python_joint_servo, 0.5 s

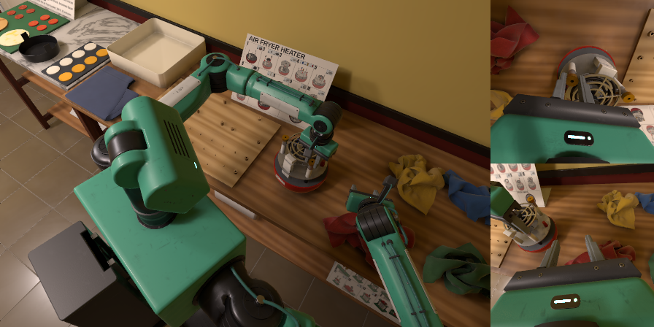R joints 70 69 -69 132 54 -51 40, 567 -216 1100, 69 42 -59, 52 -85 0, 52. L joints 93 15 -91 91 93 -90 -99, 573 -23 1046, -1 0 -100, -9 100 0, 24. Torso joints 676. Base. Camera -10 -323 1887, 40 43 -81, 74 -67 1
right.servo_j([1.219, 1.198, -1.206, 2.297, 0.948, -0.887, 0.695])
right.gripper.move(0.052)
left.servo_j([1.622, 0.257, -1.583, 1.585, 1.624, -1.573, -1.724])
left.gripper.move(0.024)
torso.move(0.676)
base.move(0.000, 0.000, 0.000)

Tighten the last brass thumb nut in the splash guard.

right.servo_j([1.225, 1.198, -1.203, 2.297, 0.957, -0.891, 0.693])
left.servo_j([1.619, 0.258, -1.575, 1.589, 1.614, -1.585, -2.804])
left.gripper.move(0.000)
torso.move(0.673)
